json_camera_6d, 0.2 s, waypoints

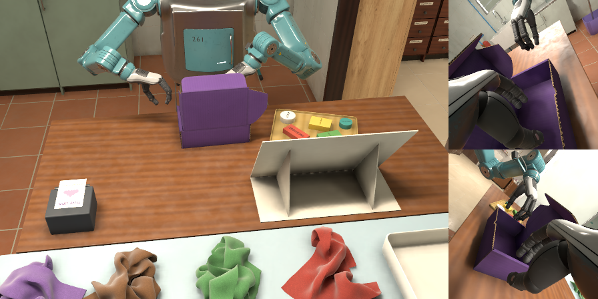R -217 -170 1637, 34 77 54, 92 -15 -36, 29, tips 15 25 124, 21 69 125, 4 69 125. L 18 -182 1658, -13 76 63, 83 -27 50, 54, tips 15 -12 125, 21 -81 125, 4 -81 126. Base. Camera 1866, 0 -77 -63
{"right": {"position": [-0.217, -0.170, 1.637], "rotation": [0.201, -0.620, 0.758, 0.920, -0.147, -0.364], "gripper": 0.029, "thumb": [0.015, 0.025, 0.124], "index": [0.021, 0.069, 0.125], "middle": [0.004, 0.069, 0.125]}, "left": {"position": [0.018, -0.182, 1.658], "rotation": [-0.548, -0.588, 0.595, 0.826, -0.266, 0.497], "gripper": 0.054, "thumb": [0.015, -0.012, 0.125], "index": [0.021, -0.081, 0.125], "middle": [0.004, -0.081, 0.126]}, "base": [0.000, 0.000, 0.000]}

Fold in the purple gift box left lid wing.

{"right": {"position": [-0.214, -0.169, 1.637], "rotation": [0.192, -0.622, 0.759, 0.925, -0.142, -0.351], "gripper": 0.033, "thumb": [0.015, 0.022, 0.124], "index": [0.021, 0.072, 0.125], "middle": [0.004, 0.071, 0.125]}, "left": {"position": [0.046, -0.186, 1.660], "rotation": [-0.634, -0.596, 0.493, 0.738, -0.276, 0.616], "gripper": 0.047, "thumb": [0.015, -0.017, 0.124], "index": [0.021, -0.077, 0.125], "middle": [0.004, -0.078, 0.126]}, "base": [0.000, 0.000, 0.000]}
